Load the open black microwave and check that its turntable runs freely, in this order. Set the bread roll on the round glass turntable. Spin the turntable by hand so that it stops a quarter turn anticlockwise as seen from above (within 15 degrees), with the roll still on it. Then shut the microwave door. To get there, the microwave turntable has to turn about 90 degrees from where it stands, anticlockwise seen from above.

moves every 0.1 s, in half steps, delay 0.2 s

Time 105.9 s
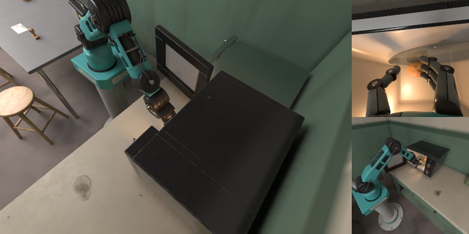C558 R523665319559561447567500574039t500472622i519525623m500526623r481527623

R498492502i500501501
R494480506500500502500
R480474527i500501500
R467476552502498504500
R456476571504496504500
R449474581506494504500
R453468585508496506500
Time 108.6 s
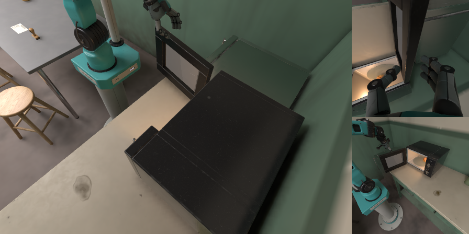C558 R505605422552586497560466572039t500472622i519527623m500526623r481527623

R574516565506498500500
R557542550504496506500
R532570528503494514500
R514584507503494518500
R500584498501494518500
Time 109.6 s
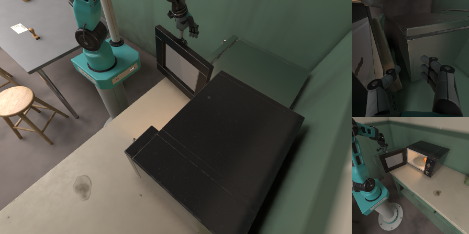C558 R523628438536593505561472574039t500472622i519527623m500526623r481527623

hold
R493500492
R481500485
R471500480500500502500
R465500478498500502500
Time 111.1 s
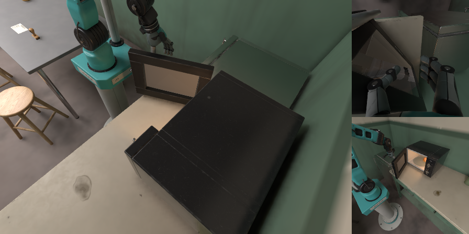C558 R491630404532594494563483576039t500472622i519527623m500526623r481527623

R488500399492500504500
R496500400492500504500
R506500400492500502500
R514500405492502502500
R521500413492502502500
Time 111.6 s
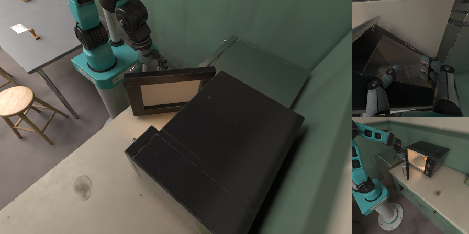C558 R488630376530595489563489577039t500472622i519527623m500526623r481527623

R525500421494500502500
R526500433494500502500
R528500444494502502500
R527500454494500502500
R522500461496500502500
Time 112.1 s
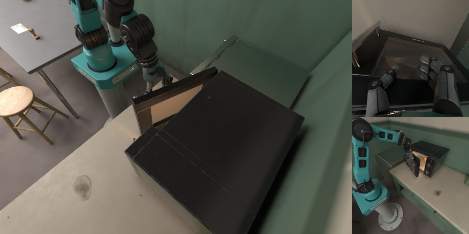C558 R495630355528594483564495577039t500472622i519527623m500526623r481527623

R520500469496500502500
R518500475
R517500479496500500500
R515500481
R513500485
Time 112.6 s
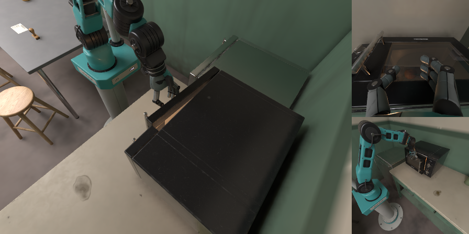C558 R500630347527594480564498577039t500472622i519527623m500526623r481527623

R511500487498500500500
R506500492
hold
hold
hold
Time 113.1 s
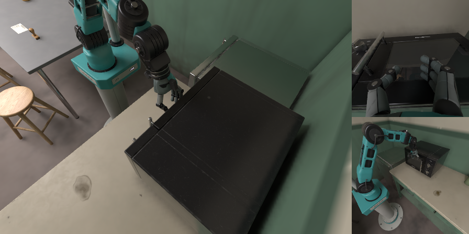C558 R503630344527594479564499577039t500472622i519527623m500526623r481527623

R489494509
R475484520t500498500i500502500m500502500r500502500
R460474534t500494500i500505500m500505500r500505500
R447468543t500491500i500509500m500509500r500508500
R443464547t500489500i500511500m500511500r500511500
R445466545t500488500i500512500m500512500r500512500
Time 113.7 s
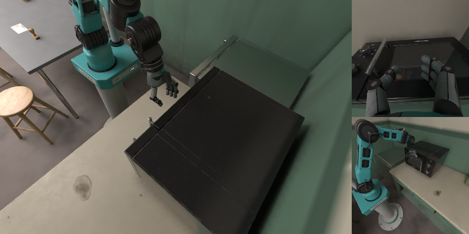C558 R495624351527594478564499577047t500468622i519531623m500531623r481531623

R458474535t500487500i500512500m500512500r500512500
R472484524t500487500i500512500m500512500r500512500
R485494511t500487500i500512500m500512500r500512500
R496498504t500488500i500511500m500512500r500512500
Rt500488500i500511500m500511500r500511500
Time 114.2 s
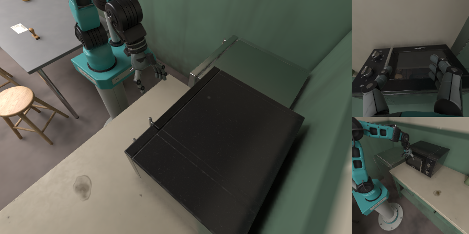C558 R485618359527594478564499577082t500451622i519549623m500549624r481549623

Rt500490501i500510500m500510500r500510500
hold
Rt500495500i500503500m500503500
Rt500497499
hold
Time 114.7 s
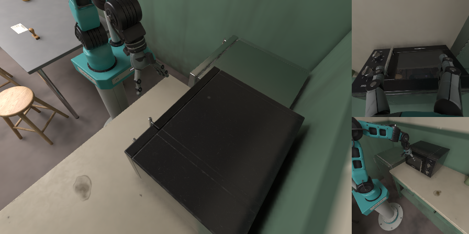C558 R485618359527594479564499577105t500438623i519562623m500563623r481563623

hold
hold
hold
hold
hold
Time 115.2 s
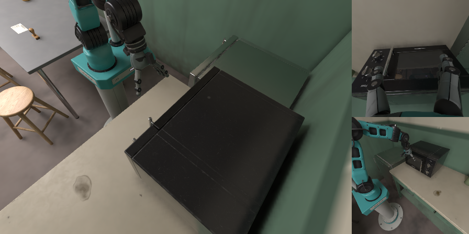C558 R485618359527594479564499577105t500436622i519563623m500563623r481563623

hold
hold
hold
hold
hold
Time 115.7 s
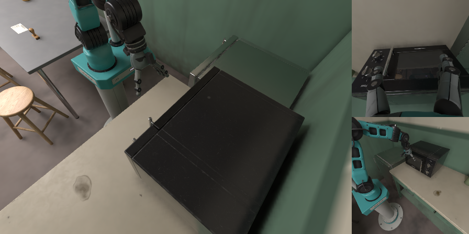C558 R485618359527594479564499577105t500436622i519563623m500563623r481563623

done
